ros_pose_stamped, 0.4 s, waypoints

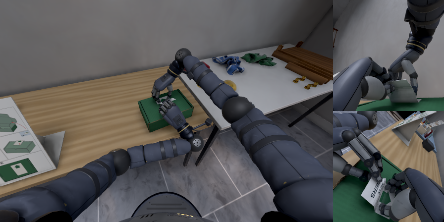R 591 16 871, 1 0 -100, -42 91 0, 33, tips 16 22 124, 21 70 125, 4 70 125, -13 71 121, -27 73 110. L 537 -2 900, 88 43 -20, 0 -43 -91, 0, tips 16 -42 124, 21 -52 125, 4 -47 124, -12 -46 121, -28 -49 109. Base. Head 0 49. Camera 126 0 1303, 66 0 -75, 0 -100 0
right_pose: {position: {x: 0.5907, y: 0.0161, z: 0.8710}, orientation: {x: -0.216, y: 0.976, z: 0.001, w: 0.004}}
right_gripper: {position: 0.0333}
right_thumb: {thumb_x: 0.0156, thumb_y: 0.0222, thumb_z: 0.1241}
right_index: {index_x: 0.0207, index_y: 0.0705, index_z: 0.1252}
right_middle: {middle_x: 0.0041, middle_y: 0.0704, middle_z: 0.1248}
right_ring: {ring_x: -0.0128, ring_y: 0.0711, ring_z: 0.1215}
right_little: {little_x: -0.0274, little_y: 0.0730, little_z: 0.1096}
left_pose: {position: {x: 0.5368, y: -0.0016, z: 0.8997}, orientation: {x: -0.725, y: 0.273, z: -0.432, w: 0.462}}
left_gripper: {position: 0.0000}
left_thumb: {thumb_x: 0.0160, thumb_y: -0.0420, thumb_z: 0.1243}
left_index: {index_x: 0.0213, index_y: -0.0523, index_z: 0.1254}
left_middle: {middle_x: 0.0039, middle_y: -0.0474, middle_z: 0.1243}
left_ring: {ring_x: -0.0123, ring_y: -0.0461, ring_z: 0.1207}
left_little: {little_x: -0.0279, little_y: -0.0493, little_z: 0.1094}
base: {forward: 0.0000, left: 0.0000, turn_left: 0.000}
head: {pan: 0.001, tilt: 0.849}

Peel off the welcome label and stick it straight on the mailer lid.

right_pose: {position: {x: 0.5900, y: 0.0145, z: 0.8597}, orientation: {x: -0.217, y: 0.976, z: -0.001, w: -0.001}}
right_gripper: {position: 0.0234}
right_thumb: {thumb_x: 0.0155, thumb_y: 0.0292, thumb_z: 0.1234}
right_index: {index_x: 0.0207, index_y: 0.0675, index_z: 0.1251}
right_middle: {middle_x: 0.0041, middle_y: 0.0690, middle_z: 0.1247}
right_ring: {ring_x: -0.0128, ring_y: 0.0712, ring_z: 0.1215}
right_little: {little_x: -0.0273, little_y: 0.0729, little_z: 0.1096}
left_pose: {position: {x: 0.5377, y: -0.0010, z: 0.9020}, orientation: {x: -0.726, y: 0.273, z: -0.432, w: 0.461}}
left_gripper: {position: 0.0054}
left_thumb: {thumb_x: 0.0158, thumb_y: -0.0331, thumb_z: 0.1245}
left_index: {index_x: 0.0207, index_y: -0.0604, index_z: 0.1254}
left_middle: {middle_x: 0.0039, middle_y: -0.0573, middle_z: 0.1247}
left_ring: {ring_x: -0.0122, ring_y: -0.0572, ring_z: 0.1211}
left_little: {little_x: -0.0278, little_y: -0.0604, little_z: 0.1094}
